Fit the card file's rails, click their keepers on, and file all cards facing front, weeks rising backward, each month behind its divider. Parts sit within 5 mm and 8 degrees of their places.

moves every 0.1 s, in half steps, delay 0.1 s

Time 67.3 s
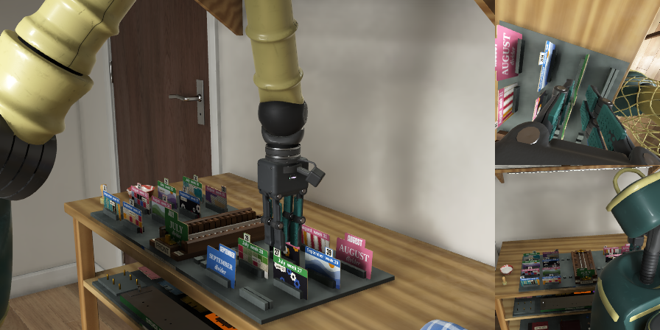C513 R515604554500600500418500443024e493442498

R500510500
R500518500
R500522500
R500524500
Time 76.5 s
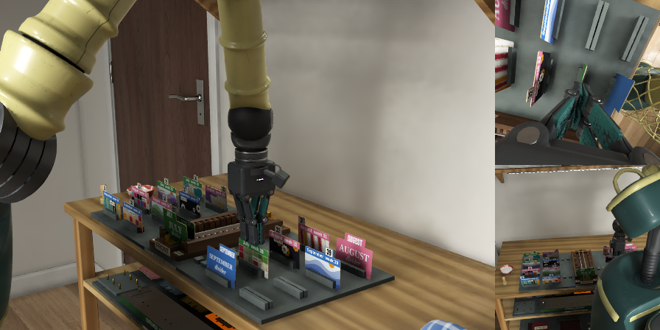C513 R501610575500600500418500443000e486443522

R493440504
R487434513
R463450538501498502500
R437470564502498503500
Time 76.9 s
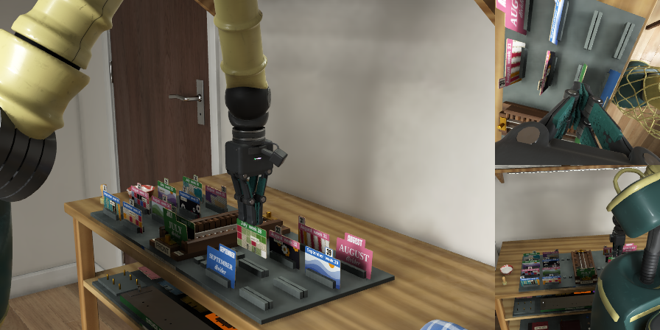C513 R500598576500600500417500444000e482438514

R424486577505500504500
R420494579508500505500
R421500577509500506500
R423504576509500506500
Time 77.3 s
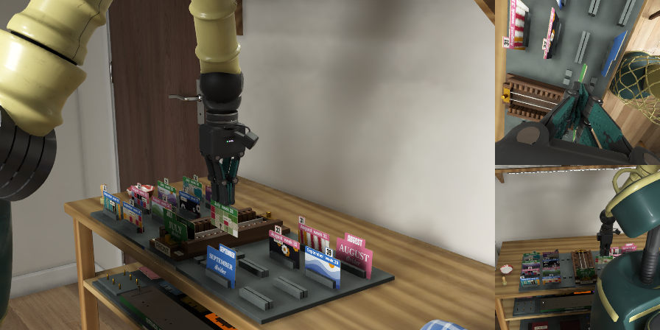C513 R482594593498600504418500443000e474437525

R429510571506500506500
R439514560505500504500
R462516536
R485514514
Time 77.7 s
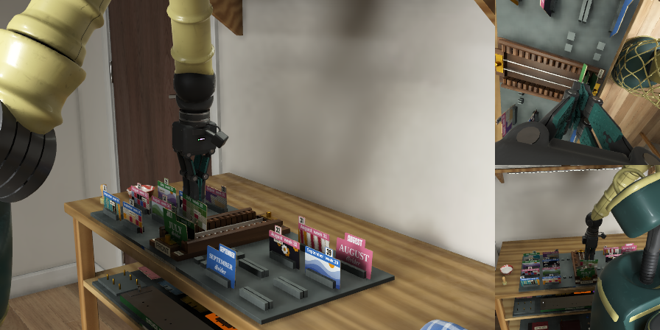C513 R468597608495600507418500443000e469440535

R498508504
hold
R498500501
hold
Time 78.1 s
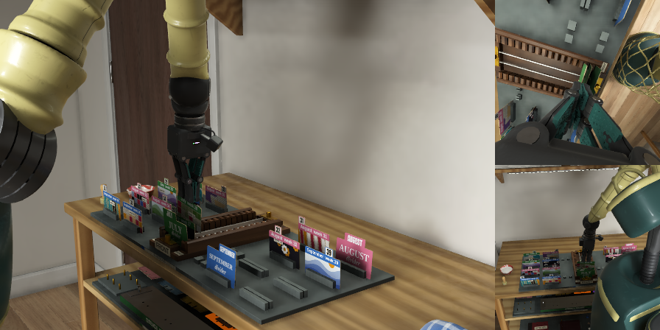C513 R467598609494600508418500443000e470440536

hold
hold
R500508500
R499518498
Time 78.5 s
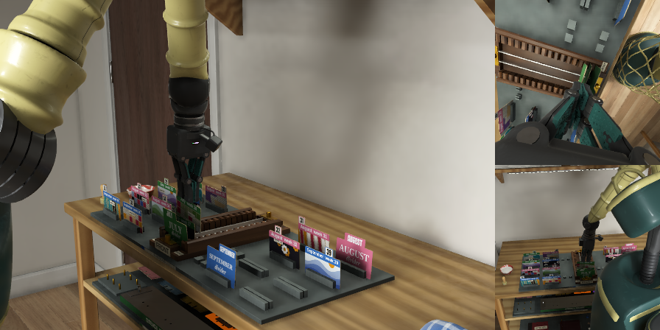C513 R467598609495600508418500443000e470440537

R501518497
R502514496
R501512497497500499500
R497514502495500496500
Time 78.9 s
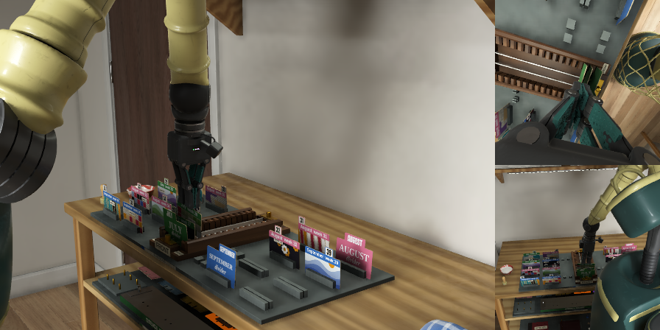C513 R467602608494600508418500443000e470442539

R494520506490500492500
R493522507487500491500
R494518506491500494500
R498510504495500496500
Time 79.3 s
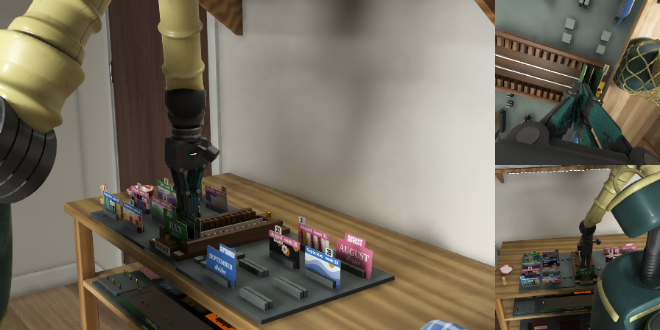C513 R466606609499600502418500443000e464444547

R500504500
R500502500
R500500500
hold
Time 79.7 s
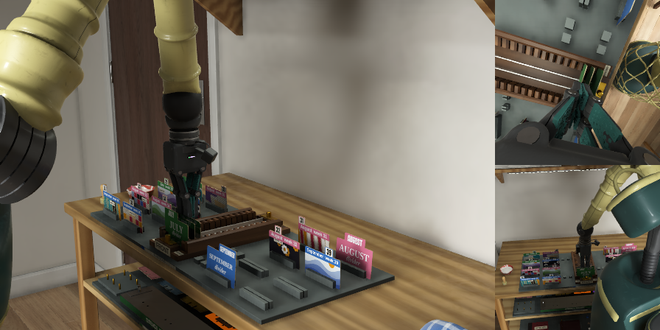C513 R466607610500600499418500443000e462445550

R500500500500500500514
R500500500500500500507
hold
hold
R498496501
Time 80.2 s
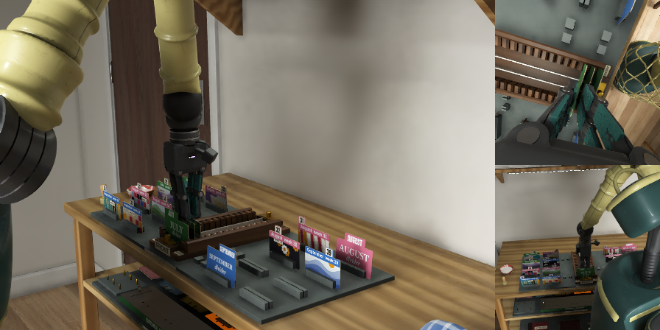C513 R466607610500600499418500443013e462445550

R498478501
R497460507
R490454537
R483456573500500500511
